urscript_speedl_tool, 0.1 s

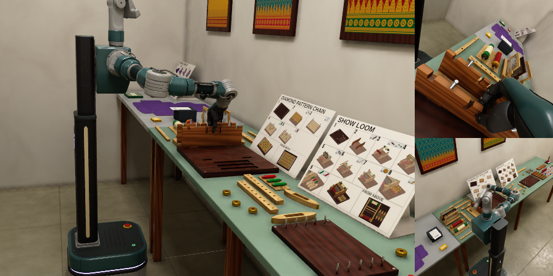R 47 441 1898, 0 100 3, -35 -3 94, 7, tips 15 36 125, 23 58 126, 6 58 126, -10 43 56, -22 41 51. Base. Camera 1348, 1 25 97, 100 -5 0

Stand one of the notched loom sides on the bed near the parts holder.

speedl(in_tool([0.003, 0.002, 0.015, 0.00, 0.00, 0.00]), a=5)
rq_move(255)
set_thumb([0.000, 0.000, 0.000])
set_index([0.000, 0.000, 0.000])
set_middle([0.000, 0.000, 0.000])
set_ring([0.000, 0.000, 0.000])
set_little([0.000, 0.000, 0.000])
set_base([0.000, 0.000, 0.00])
